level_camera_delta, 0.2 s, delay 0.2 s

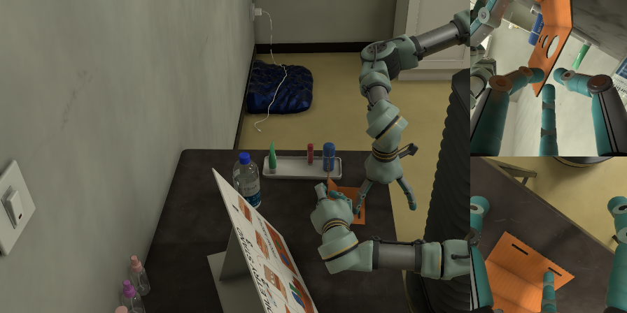R 305 954 1049, 6 99 12, -3 12 -99, 142, tips 0 -82 147, 71 41 147, -71 41 147. L 151 877 978, 0 21 98, -56 81 -17, 14, tips 0 15 146, 13 -7 146, -13 -7 146. Base. Camera 978, -5 60 80, 100 8 0

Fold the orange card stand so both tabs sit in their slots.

R503505501502499497491t500500500m512496504 L506496508500513560501t500501500i501500500m500500500 B500500500
